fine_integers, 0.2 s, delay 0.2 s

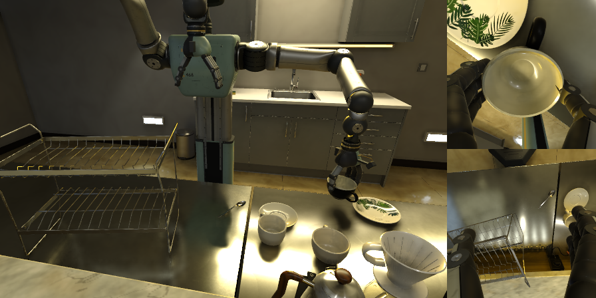R 406 68 1341, 0 0 -100, 0 100 0, 126, tips 0 -75 145, 23 74 147, 0 74 147, -23 74 147. L 373 610 974, 1 1 -100, 62 -78 0, 93, tips 0 57 145, 23 -47 147, 0 -53 146, -23 -51 146. Camera 1247 319 1477, -90 -17 -41, -19 98 0
40632,6773,134067,-18,-31386,37,12610,0,-7529,14510,2303,7361,14675,0,7361,14675,-2303,7361,14675,37323,60964,97436,-29627,-10318,-122,9308,0,5748,14470,2303,-4705,14654,0,-5330,14629,-2303,-5060,14630

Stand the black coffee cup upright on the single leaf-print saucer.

40591,6742,134081,-20,-31397,16,12610,0,-7528,14510,2303,7360,14675,0,7360,14675,-2303,7361,14675,39154,67077,99653,-29465,-10821,-115,7811,0,4241,14531,2303,-3991,14621,0,-4167,14640,-2303,-4008,14637
